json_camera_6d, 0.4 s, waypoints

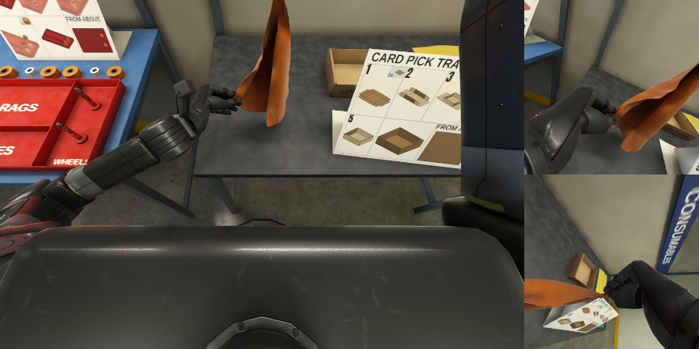R 26 -321 337, 64 36 68, 26 -93 25, 0, tips 15 53 121, 23 54 127, 4 52 127, -13 47 122, -27 49 109. L -66 -195 503, 80 -16 58, 43 83 -35, 0, tips 16 -47 124, 23 -54 127, 5 -50 126, -13 -47 122, -28 -49 110. Base. Head 0 66. Camera 573, 0 -39 -92
{"right": {"position": [0.026, -0.321, 0.337], "rotation": [-0.720, -0.018, 0.694, 0.260, -0.934, 0.245], "gripper": 0.000, "thumb": [0.015, 0.053, 0.121], "index": [0.023, 0.054, 0.127], "middle": [0.004, 0.052, 0.127], "ring": [-0.013, 0.047, 0.122], "little": [-0.027, 0.049, 0.109]}, "left": {"position": [-0.066, -0.195, 0.503], "rotation": [0.428, -0.528, -0.733, 0.429, 0.833, -0.350], "gripper": 0.000, "thumb": [0.016, -0.047, 0.124], "index": [0.023, -0.054, 0.127], "middle": [0.005, -0.050, 0.126], "ring": [-0.013, -0.047, 0.122], "little": [-0.028, -0.049, 0.110]}, "base": [0.000, 0.000, 0.000], "head": [0.001, 1.152]}

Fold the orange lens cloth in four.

{"right": {"position": [0.026, -0.320, 0.337], "rotation": [-0.720, -0.017, 0.694, 0.260, -0.934, 0.246], "gripper": 0.000, "thumb": [0.021, 0.082, 0.101], "index": [0.018, 0.025, 0.112], "middle": [0.005, 0.036, 0.118], "ring": [-0.013, 0.047, 0.122], "little": [-0.027, 0.050, 0.109]}, "left": {"position": [-0.065, -0.195, 0.502], "rotation": [0.421, -0.530, -0.736, 0.435, 0.830, -0.349], "gripper": 0.000, "thumb": [0.021, -0.086, 0.098], "index": [0.018, -0.026, 0.113], "middle": [0.006, -0.037, 0.118], "ring": [-0.013, -0.047, 0.122], "little": [-0.028, -0.050, 0.109]}, "base": [0.000, 0.000, 0.000], "head": [0.005, 1.144]}
